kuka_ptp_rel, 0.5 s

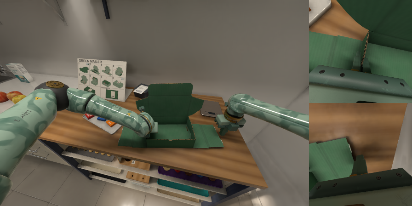R joints 87 43 -92 83 110 -98 62, 542 -285 30, 1 -6 -100, 15 -99 6, 0. L joints 96 28 -116 113 69 -83 133, 499 115 18, 52 4 -85, 14 -99 4, 3. Torso joints 337. Base. Head 11 39. Camera 150 16 505, 76 14 -63, 18 -98 0

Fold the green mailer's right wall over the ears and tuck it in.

R: PTP_REL {A1 -2.77, A2 1.15, A3 4.42, A4 -1.34, A5 6.04, A6 4.42, A7 -6.30}
R: GRIP(0.2)
L: PTP_REL {A1 0.20, A2 0.10, A3 -0.20, A4 0.08, A5 0.04, A6 0.15, A7 -0.02}
L: GRIP(0.0)
SET_base({forward 0.0, left -0.2, turn_left -0.05})
